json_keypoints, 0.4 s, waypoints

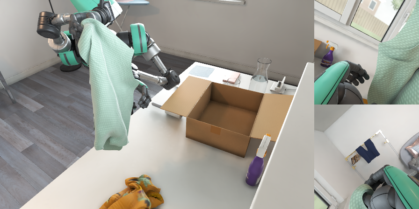R 661 18 642, 97 22 -14, 24 -96 17, 0, tips 16 44 122, 20 59 126, 4 57 125, -12 51 122, -27 54 109. L 585 123 301, 83 -44 -34, -52 -83 -20, 53, tips 15 -13 124, 21 -81 126, 4 -81 125, -13 -82 121, -27 -84 110. Camera 1343 129 852, -79 10 -60, 16 99 -5
{"right": {"points": [545.2, -8.4, 658.3, 658.7, 27.3, 639.8, 663.5, 8.2, 643.2], "thumb": [16.2, 44.0, 121.9], "index": [20.1, 58.7, 125.7], "middle": [4.0, 57.1, 125.0], "ring": [-12.1, 51.3, 121.7], "little": [-27.2, 53.9, 109.1]}, "left": {"points": [485.7, 176.0, 341.9, 566.1, 92.9, 293.3, 604.4, 153.6, 308.1], "thumb": [14.6, -12.8, 124.3], "index": [21.1, -81.2, 125.6], "middle": [3.6, -81.0, 125.2], "ring": [-12.6, -81.9, 121.4], "little": [-27.1, -83.8, 109.5]}}

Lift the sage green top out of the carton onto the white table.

{"right": {"points": [544.9, -8.5, 658.5, 658.4, 27.3, 640.1, 663.2, 8.2, 643.6], "thumb": [18.4, 64.5, 112.0], "index": [20.4, 41.7, 118.4], "middle": [4.7, 49.9, 121.9], "little": [-27.1, 53.9, 109.2]}, "left": {"points": [500.1, 169.1, 339.0, 580.6, 86.2, 290.5, 618.5, 146.1, 305.1], "thumb": [14.7, -14.2, 124.3], "index": [21.1, -79.8, 125.6], "middle": [3.6, -79.6, 125.2], "ring": [-12.6, -80.5, 121.4], "little": [-27.1, -83.4, 109.5]}}
